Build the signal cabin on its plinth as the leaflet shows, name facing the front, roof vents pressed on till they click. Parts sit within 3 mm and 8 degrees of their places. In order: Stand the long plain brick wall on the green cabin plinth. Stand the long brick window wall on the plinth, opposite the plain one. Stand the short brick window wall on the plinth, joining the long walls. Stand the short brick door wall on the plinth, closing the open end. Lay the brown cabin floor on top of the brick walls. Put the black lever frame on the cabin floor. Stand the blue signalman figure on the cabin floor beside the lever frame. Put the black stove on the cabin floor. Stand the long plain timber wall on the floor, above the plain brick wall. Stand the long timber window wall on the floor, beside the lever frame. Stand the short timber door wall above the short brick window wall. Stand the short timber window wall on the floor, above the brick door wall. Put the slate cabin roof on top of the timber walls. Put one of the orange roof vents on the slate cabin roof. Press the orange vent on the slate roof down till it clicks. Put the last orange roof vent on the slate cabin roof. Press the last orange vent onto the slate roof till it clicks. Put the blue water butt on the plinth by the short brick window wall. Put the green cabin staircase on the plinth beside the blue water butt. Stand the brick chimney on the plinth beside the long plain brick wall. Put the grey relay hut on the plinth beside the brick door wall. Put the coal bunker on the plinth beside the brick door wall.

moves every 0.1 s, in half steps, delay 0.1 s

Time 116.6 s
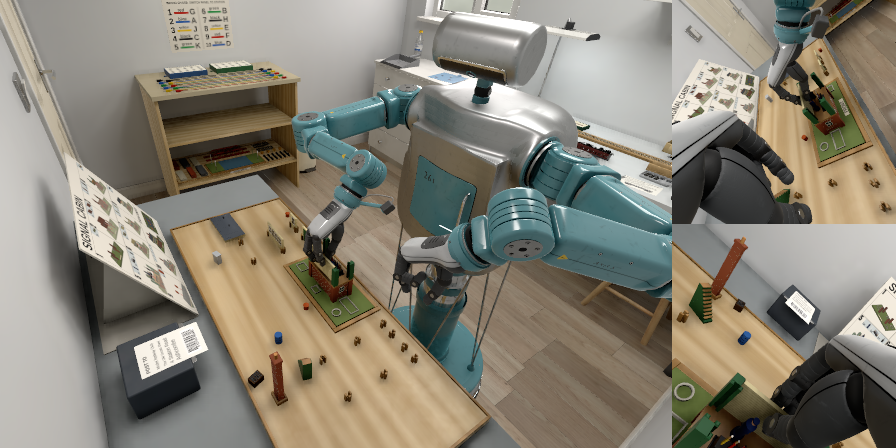C536 R499646410497600494417494445000t515539624i521553625m504554626e487604492 L540616360500600500581500441012t515473625i515434626m507457574e626586346

Rt501511496m500497498
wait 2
Rt500506498i500495498m500498499
Rt500501500i500501500m500500501
Rt500499500m500501500
Rt500498500i500502500m500502500
Rt500498500i500502500m500503500
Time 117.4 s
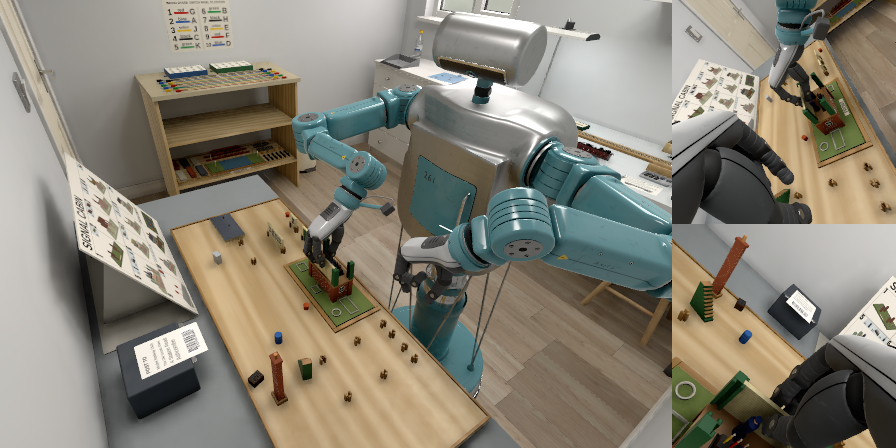C536 R499646410497600494417494445002t515537624i521554626m504555626e487604492 L540616360500600500581500441012t515473625i515434626m507457574e626586346

Rt500497500i500503500m500503500
Rt500495500i500506500m500505500
Rt500497500
hold
